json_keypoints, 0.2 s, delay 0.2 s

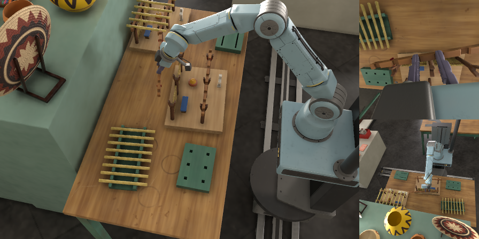R 714 -43 222, 41 8 -91, 20 -98 0, 31. Base. Camera 459 824 1294, 10 -52 -85, -98 -19 0
{"arm": {"points": [664.9, -53.0, 331.5, 708.8, -18.5, 222.3, 718.8, -68.1, 222.4]}, "base": [0.0, 0.0, 0.000]}

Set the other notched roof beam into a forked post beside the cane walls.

{"arm": {"points": [601.5, -24.1, 314.9, 651.2, -10.9, 206.0, 652.4, -30.9, 206.0]}, "base": [0.0, 0.1, 0.000]}
